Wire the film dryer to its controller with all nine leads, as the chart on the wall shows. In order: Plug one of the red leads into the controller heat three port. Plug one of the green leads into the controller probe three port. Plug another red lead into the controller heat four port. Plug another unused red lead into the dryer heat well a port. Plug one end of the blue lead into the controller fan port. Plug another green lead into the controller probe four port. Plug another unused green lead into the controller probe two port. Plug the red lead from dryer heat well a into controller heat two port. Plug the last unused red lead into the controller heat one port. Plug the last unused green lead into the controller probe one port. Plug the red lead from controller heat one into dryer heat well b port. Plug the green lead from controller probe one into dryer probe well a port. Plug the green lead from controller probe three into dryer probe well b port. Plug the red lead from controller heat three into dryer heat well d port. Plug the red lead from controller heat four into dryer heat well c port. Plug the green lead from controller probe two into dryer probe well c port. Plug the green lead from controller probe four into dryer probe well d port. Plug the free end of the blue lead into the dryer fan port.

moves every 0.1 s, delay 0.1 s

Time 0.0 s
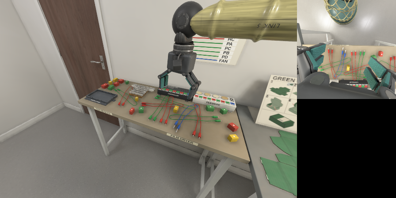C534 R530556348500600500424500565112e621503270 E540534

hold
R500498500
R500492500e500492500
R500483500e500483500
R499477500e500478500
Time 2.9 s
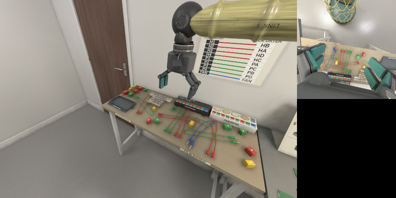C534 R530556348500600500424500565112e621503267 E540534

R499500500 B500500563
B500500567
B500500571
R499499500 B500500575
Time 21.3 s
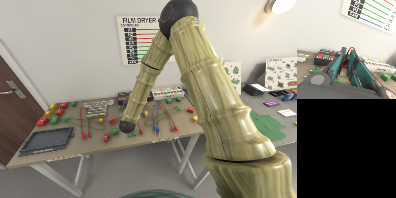C538 R474619407503502600600500497013e523509355 E483538

R500511551e504516510
R498513544e502516510
R498514536e500517510
R499513526
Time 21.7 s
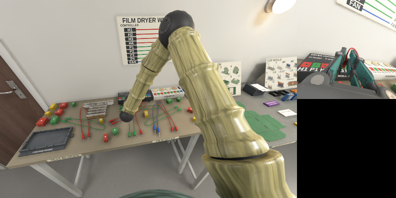C538 R473623426507502600600500493013e524514359 E483538

R499512517
R499508510
R500505505
R500502503
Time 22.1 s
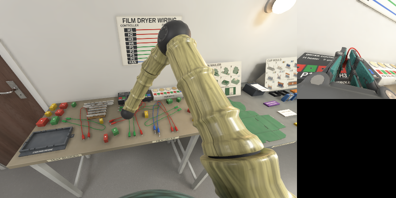C538 R472628434507503600600500493013e524520362 E483538

R500501501
hold
hold
hold
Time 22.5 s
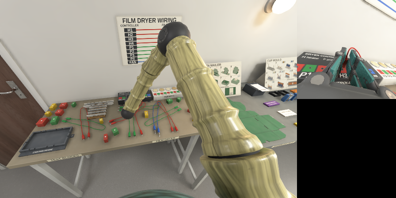C538 R473628435507503600600500493013e524521362 E483538

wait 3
R501500502
R501500504
R501501503
R500502501
R500504500
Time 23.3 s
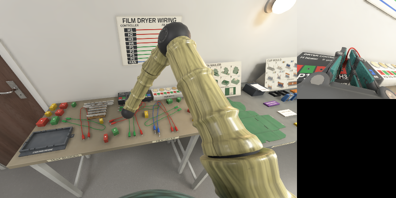C538 R473629436507503600600500493013e524521362 E483538

R500505499
R500507499
R500508500
R500509500
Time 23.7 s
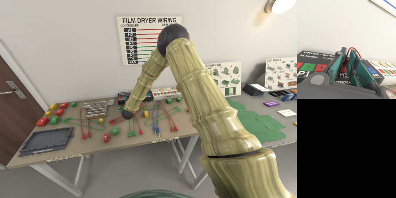C538 R473630436507503600600500493013e524523363 E483538

R500510500
R500511501e495506501
R500511501
hold
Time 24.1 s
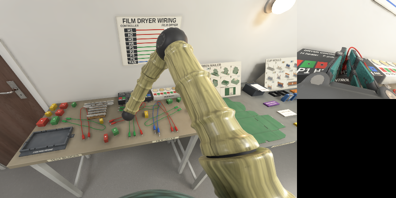C538 R473633436507501600600500493013e522525364 E483538

hold
R499504500
R499499500
R499498500
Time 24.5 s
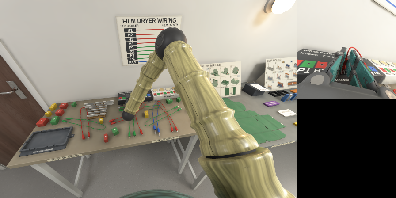C538 R473632436507501600600500493013e522525364 E483538

hold
hold
R499499500500500500510
R499499500501500500505
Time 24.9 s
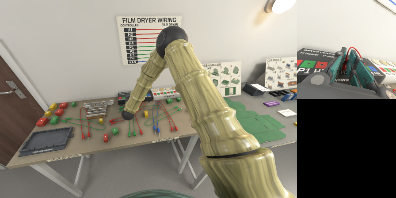C538 R473632436507503600600499493013e523524363 E483538

hold
R501501500
R501498496
R500493489
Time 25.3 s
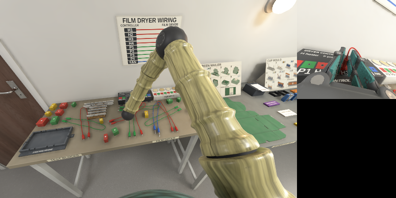C538 R473632436507502600600500493018e522524363 E483538

R499485484497502501500
R499478481493507501500
R500477482488512502500e510473488
R500484483483515503500
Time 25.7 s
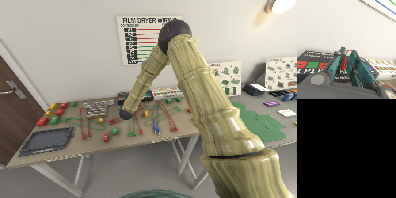C538 R473626430511507599599500489018e525518361 E483538

R499489483481518505500
R499491483480519506500
R500492484481519507500
R499492483481519509500
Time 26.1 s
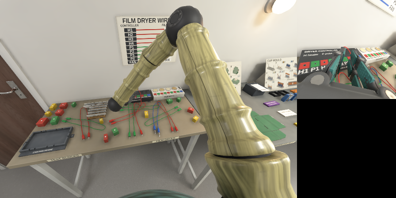C538 R473621423533534588593500464018e531510358 E483538

R498492483481519511511
R498492484482519512500
R495491486483519512500
R491491488484519513500
